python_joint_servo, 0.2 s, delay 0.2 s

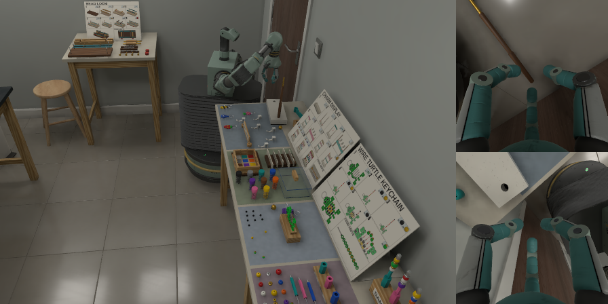R joints 148 52 -104 102 -109 150 48, 338 -298 936, 0 0 -100, -57 82 0, 31, tips 0 -24 146, 21 12 146, -20 12 147. L joints 31 53 -106 82 -153 34 149, 223 390 131, 1 0 -100, 0 100 0, 40, tips 0 28 147, 24 -14 146, -24 -14 146. Torso joints 10. Base. Camera 297 -2247 1867, -8 79 -61, 99 12 3
right.servo_j([2.592, 0.909, -1.816, 1.783, -1.906, 2.624, 0.840])
right.gripper.move(0.031)
right.move_thumb(0.000, -0.024, 0.146)
right.move_index(0.021, 0.012, 0.146)
right.move_middle(-0.020, 0.012, 0.147)
left.servo_j([0.540, 0.922, -1.857, 1.423, -2.662, 0.599, 2.601])
left.gripper.move(0.040)
left.move_thumb(0.000, 0.028, 0.147)
left.move_index(0.024, -0.014, 0.146)
left.move_middle(-0.024, -0.014, 0.146)
torso.move(0.010)
base.move(0.000, 0.000, 0.000)

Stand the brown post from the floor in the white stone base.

right.servo_j([2.592, 0.908, -1.817, 1.782, -1.907, 2.624, 0.839])
left.servo_j([0.355, 0.800, -1.683, 1.276, -2.737, 0.604, 2.580])
left.move_index(0.025, -0.014, 0.146)
torso.move(0.009)
